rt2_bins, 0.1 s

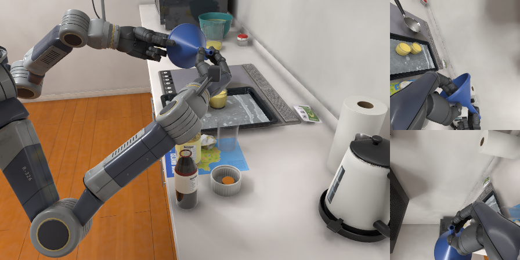R 488 -455 398, 61 69 39, 79 -47 -38, 8, tips 15 34 124, 24 56 126, 6 58 125, -10 43 56, -22 42 51. L 485 -357 403, 16 -98 -7, -91 -18 37, 12, tips 16 -37 122, 23 -65 124, 6 -64 124, -10 -40 65, -21 -39 59. Camera -144 -864 678, 68 48 -55, 57 -82 -1

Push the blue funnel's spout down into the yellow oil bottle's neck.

0 128 128 128 128 128 128 255 128 128 128 128 128 128 128 128 128 128 128 128 128 128 128 128 127 128 128 128 128 181 128 128 128 128 128 128 128 128 128 128 128 128 128 128 128
